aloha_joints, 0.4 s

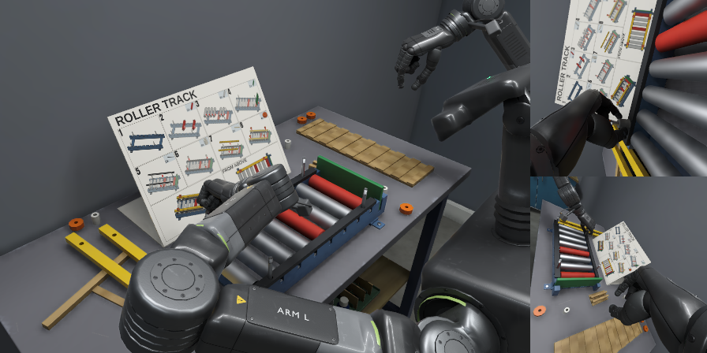R joints 127 74 -68 93 120 -91 -18, 447 -349 283, 11 14 -98, 63 75 18, 9, tips 15 30 124, 16 64 126, 6 43 74, -10 40 66, -21 39 60. L joints 129 44 -108 121 51 -73 47, 563 170 92, 36 41 -84, -86 50 -13, 8, tips 15 -31 124, 16 -64 125, 7 -45 63, -11 -43 55, -22 -42 51. Torso joints 145. Base. Camera 1 607 693, 57 -60 -56, -72 -70 2
[2.243, 0.769, -1.881, 2.117, 0.894, -1.266, 0.823, 0.08, 0.015, -0.031, 0.124, 0.016, -0.064, 0.125, 0.007, -0.045, 0.063, -0.011, -0.043, 0.055, -0.022, -0.042, 0.051, 2.219, 1.295, -1.178, 1.616, 2.095, -1.582, -0.307, 0.09, 0.015, 0.030, 0.124, 0.016, 0.064, 0.126, 0.006, 0.043, 0.074, -0.010, 0.040, 0.066, -0.021, 0.039, 0.060, 0.145, 0.000, 0.000, 0.000]

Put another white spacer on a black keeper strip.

[2.247, 0.771, -1.879, 2.118, 0.900, -1.267, 0.819, 0.12, 0.015, -0.028, 0.124, 0.016, -0.066, 0.125, 0.007, -0.044, 0.069, -0.010, -0.041, 0.062, -0.022, -0.040, 0.056, 2.219, 1.295, -1.178, 1.616, 2.095, -1.582, -0.307, 0.09, 0.015, 0.030, 0.124, 0.016, 0.064, 0.126, 0.006, 0.043, 0.074, -0.010, 0.040, 0.066, -0.021, 0.039, 0.059, 0.145, 0.000, 0.000, 0.000]
